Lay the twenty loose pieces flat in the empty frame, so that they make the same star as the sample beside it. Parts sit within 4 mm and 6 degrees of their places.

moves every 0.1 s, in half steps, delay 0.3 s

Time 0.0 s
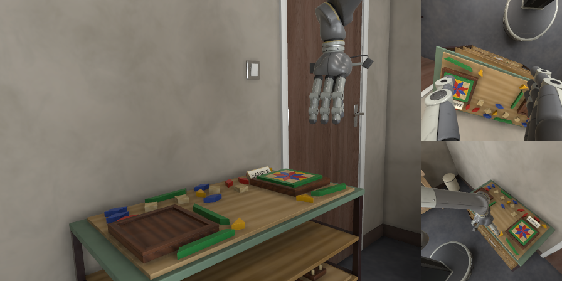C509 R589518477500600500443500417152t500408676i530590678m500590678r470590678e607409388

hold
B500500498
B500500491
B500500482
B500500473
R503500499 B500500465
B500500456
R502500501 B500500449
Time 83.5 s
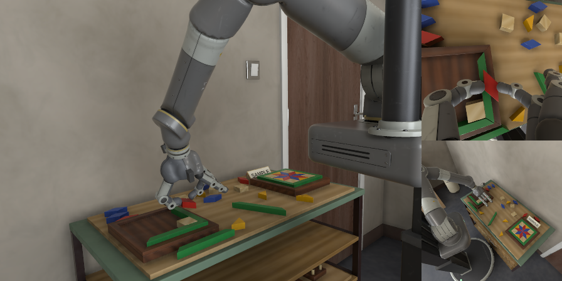C509 R478575465500589545585476547022t500475658i530611667m500520660r470616665e524450374

R487510468499496502500e505498496
Re501496503
hold
hold
hold
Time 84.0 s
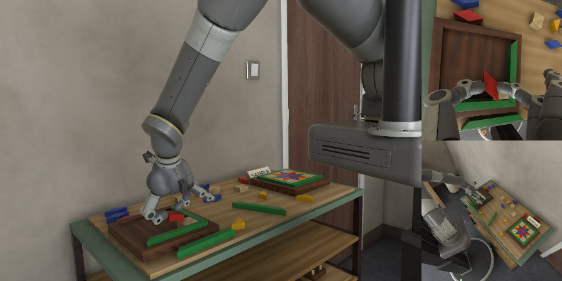C509 R470577447493589544576476560022t500475658i530611667m500520660r470616665e529449367

hold
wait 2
R498502499499504497500
R497506498498514492500
R497510501496516491500
R497512501
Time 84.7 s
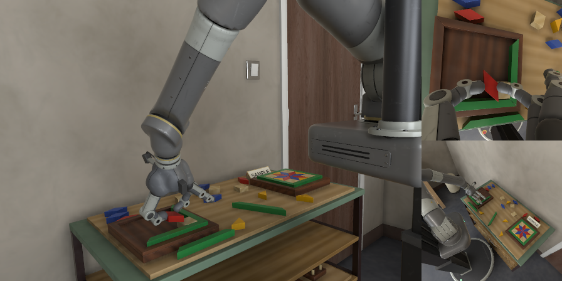C509 R470577447493590544576477560022t500475658i530611667m500520660r470616665e529449367

R502510501
R503510499
R500510500
R499512502
R500510500
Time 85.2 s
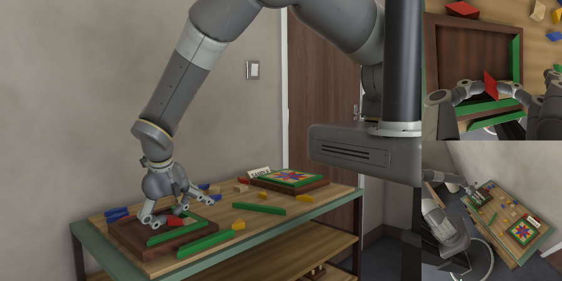C509 R470580447501591542580474554022t500475658i530611667m500520660r470616665e526454367

R501510498
R504506500
R506502501
R506502501
R506504501
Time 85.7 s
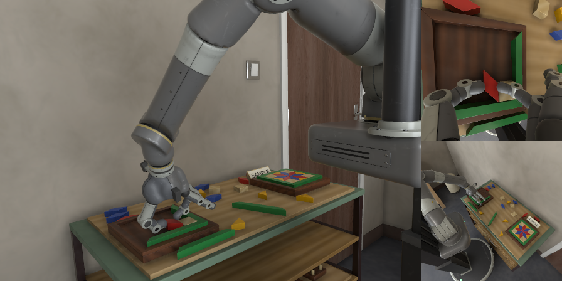C509 R470583447501591542580474554022t500475658i530611667m500520660r470616665e525456367

hold
hold
hold
hold
hold
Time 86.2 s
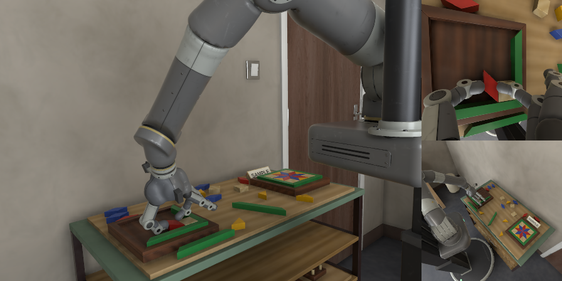C509 R471583447501591542580474554022t500474658i530611667m500520660r470616665e525456368

R500500500
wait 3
Rt500502499i500499500m500498500
R502502501t500501500i500499500m500499500
Rt500499500i500501500m500501500r500501500
Rt500497500i500501500m500502500
Rt500496500m500504500
Rt500495500m500506501r500500501
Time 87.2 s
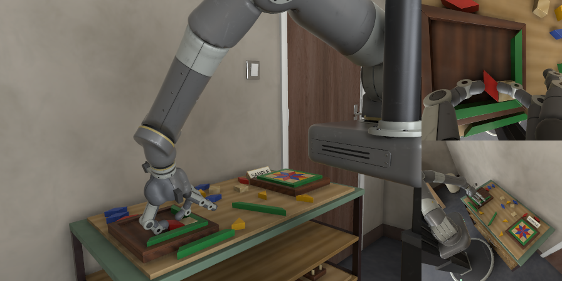C509 R471583447501591542580474554022t500474658i530610668m500520660r470616665e525456367

Rt500498500i500506495m500508501r500504497
Ri500510493m500508501r500506495
Ri500510492m500507501
Ri500507494
Ri500503497m500499500r500505496
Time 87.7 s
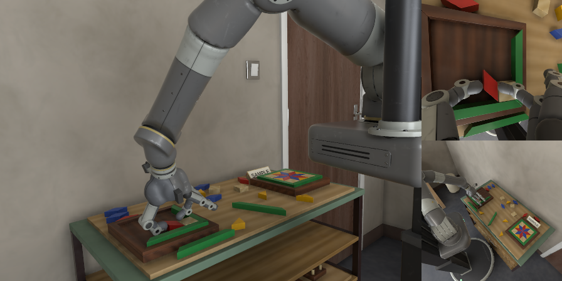C509 R471584447501591542580474554031t500470658i530612667m500524659r470617663e525456367

Rr500505496
R502496501
R503482499m500498500
R509468501498502499500i500505496m500499500r500502498
R527468505493518500500
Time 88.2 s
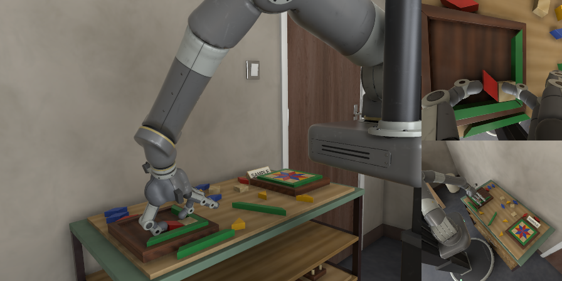C509 R471584447501591542580474554036t500470658i530620661m500529660r470623659e525456368

R550480510487534502500
R568492516482548503500
R578500518478560505500
R586502518478564510500
R590502518478566512500
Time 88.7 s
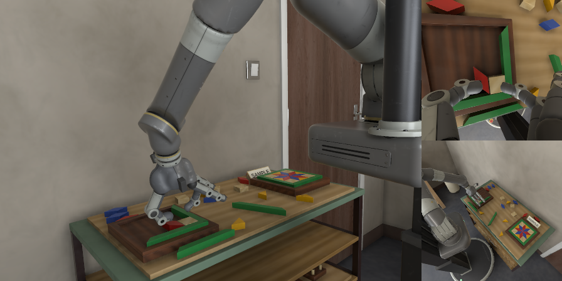C509 R478578448506593537587477544034t500470658i530624657m500528660r470623659e527449370

R590502518479564515500
R586502518481560516500
R576498514484552514500
R564494511490542513500
R549496509492530509500
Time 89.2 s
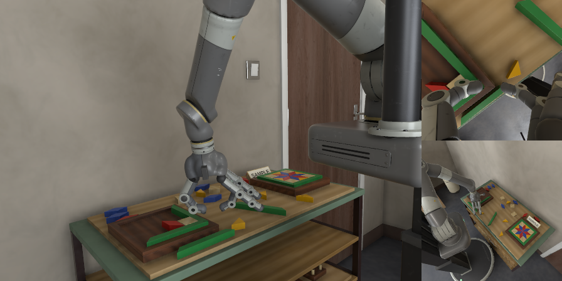C509 R501578452510599512599492490034t500470658i530625657m500528660r470623659e527437385

R536498506494518506500
R520498503
hold
R500500500501500498500
hold
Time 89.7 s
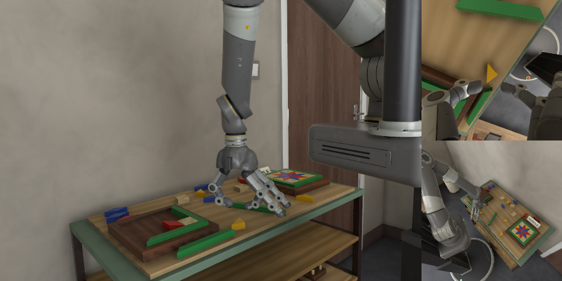C509 R517578455500600500590500456034t500470658i530625657m500528660r470623659e530427400

hold
hold
R500516500t500501499i500499501m500498499r500501499
R499532502t500502499i500496504m500497499r500499501
R498540503t500501500i500499501m500499500r500502498
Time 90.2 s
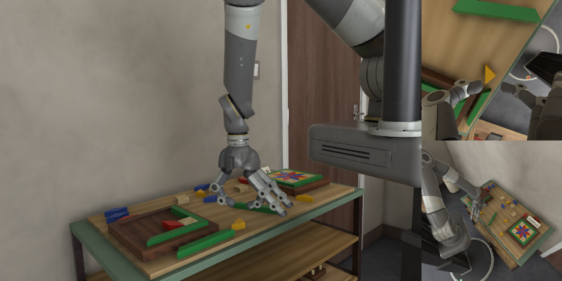C509 R518577455501600500589499455034t500470658i530625657m500528660r470623659e531427400

R499538502t500502500i500497502m500498500r500499500
R500532500501500503500t500501500i500502498m500501501r500503497
R500524500i500503497r500505496
R502514501i500503497r500503497
Ri500505496r500504496
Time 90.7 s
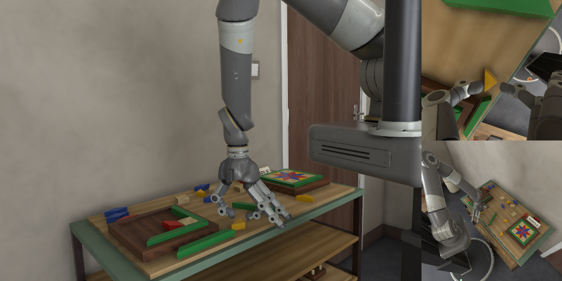C509 R517586455501600500589499455030t500471658i530620661m500525659r470620662e525433403

hold
Ri500503497
Ri500504496
hold
Ri500503497
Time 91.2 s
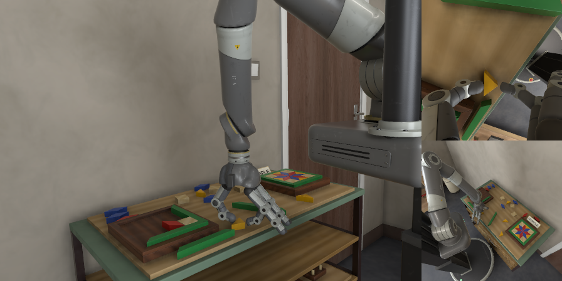C509 R518589455500600500589500455031t500472658i530622659m500526660r470624657e523435405

Ri500503497
Rt500504500i500504497m500496500
Rt500505500m500495500
Rm500495500
Rt500503500m500495500
Rt500498500m500499499
Rt500499499i500496503m500497498r500496504
Ri500494505r500494505
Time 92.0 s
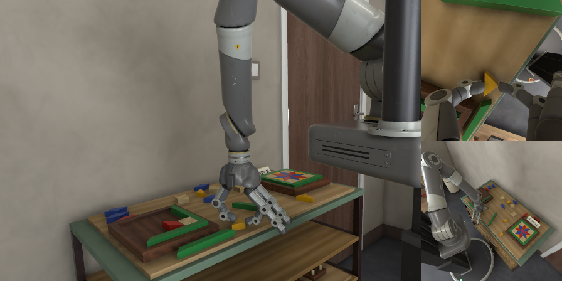C509 R518589455500600500589500455023t500476658i530624658m500522660r470625657e523435405

Rt500502499i500493506m500497499r500493506
Ri500493506m500498500r500494505
Ri500493505r500493505
R500496500i500496503r500495504
R500478500i500498501m500497499
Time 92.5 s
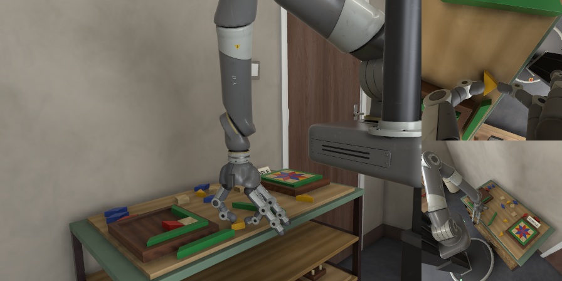C509 R518589455500600500589500455022t500475657i530619662m500521659r470619662e523435405

R498460499i500498501r500497502
R492444497500496500500r500499500
R482438496500486500500t500502500i500498501
R470458491498462499500r500499500
R461482487499436497500
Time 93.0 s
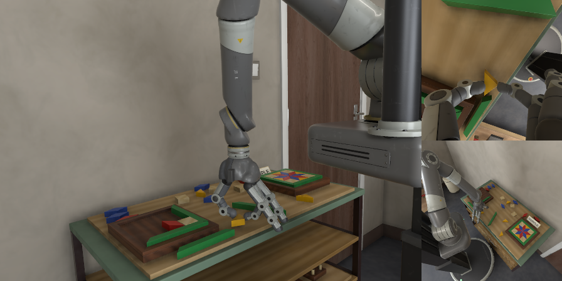C509 R517584455500600500589500455021t500476657i530612667m500520660r470613667e526431403

R455496486501424498500
R453500485500422500500e499498509
R456500484499422502500e499498513
R457500485499424502500
R457500485500424500500
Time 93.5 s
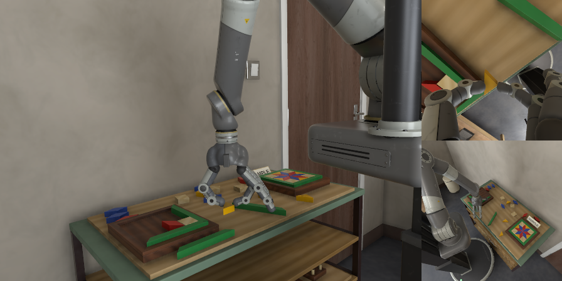C509 R509575453501600500600499497021t500476658i530610668m500520660r470610667e533425401

R456500484500424500500
R456500484500424500500
R456498487500424500500
R456498487499424502500
R457500485499424502500
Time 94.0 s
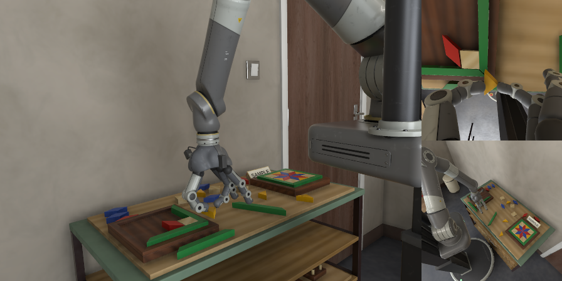C509 R496575448501600500574499567021t500476658i530610668m500520660r470610667e532425405

R457500485500424500500
R456500484500424500500
R457500485499426502500
R459500486499428502500
R464500490500436500500
